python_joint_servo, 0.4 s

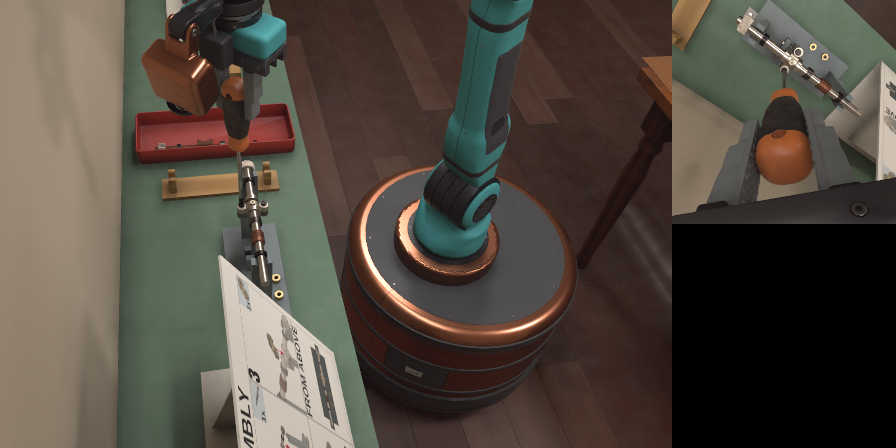R joints -20 3 73 0 104 -21, 629 209 1177, -1 0 -100, -65 76 1, 31. Camera 783 827 1684, -29 -59 -75, -93 36 8
arm.servo_j([-0.351, 0.061, 1.272, 0.004, 1.809, -0.361])
arm.gripper.move(0.031)

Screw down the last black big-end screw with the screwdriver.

arm.servo_j([-0.357, 0.060, 1.276, 0.003, 1.803, 0.658])
arm.gripper.move(0.000)
